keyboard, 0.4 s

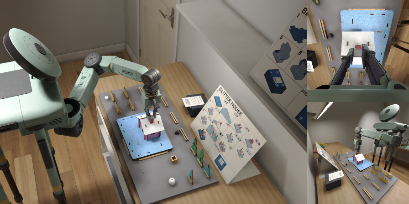R 12 1226 1243, 2 100 -1, -94 1 -35, 21. Base. Camera 1405, 1 67 74, 100 -2 0

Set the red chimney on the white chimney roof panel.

> r1 z15
